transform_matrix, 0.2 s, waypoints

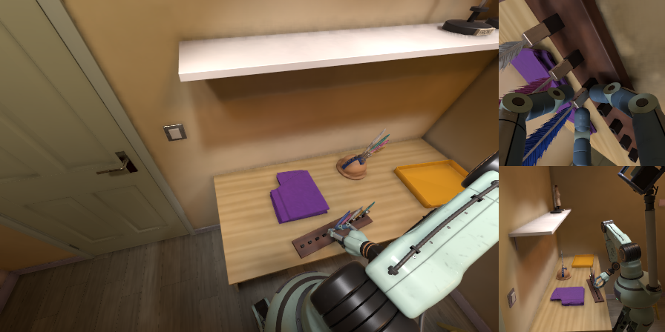R 176 -280 51, 73 0 -68, -34 87 -37, 20, tips 0 -18 146, 16 9 147, -16 10 146. Base. Camera 42 179 834, 60 -26 -76, -40 -92 0
matrix: -0.588 -0.342 0.733 0.176 -0.501 0.865 0.002 -0.280 -0.635 -0.367 -0.680 0.051; gripper: 0.020; thumb: 0.000 -0.018 0.146; index: 0.016 0.009 0.147; middle: -0.016 0.010 0.146
base: 0.000 0.000 0.000

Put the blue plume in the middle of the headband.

matrix: -0.587 -0.340 0.734 0.178 -0.501 0.866 0.000 -0.280 -0.636 -0.368 -0.679 0.050; index: 0.015 0.009 0.147; middle: -0.015 0.009 0.146
